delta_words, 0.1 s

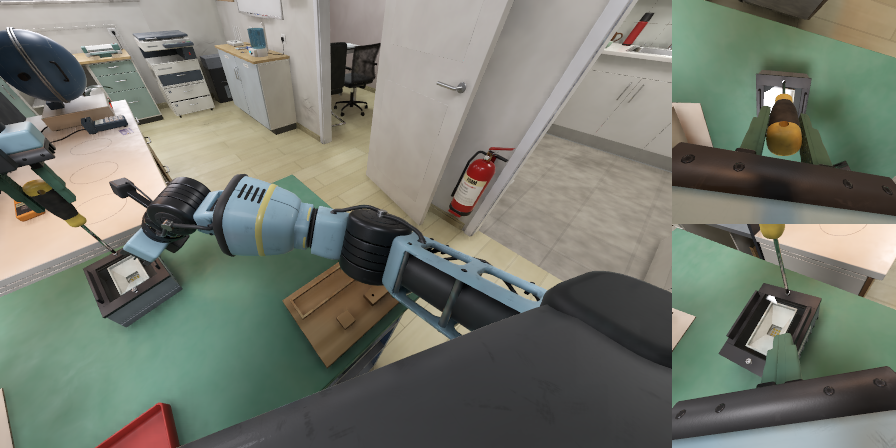R -402 375 283, -76 64 8, 11 1 99, 0. L -518 267 312, 0 100 -1, 77 1 64, 33. Base. Head -18 47. Camera 502, 0 73 69, 100 0 0

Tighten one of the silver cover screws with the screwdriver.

R right 0 tipaway 0 open 1 L left 1 down 4 near 1 cw 29 close 33 B500500500 E501500
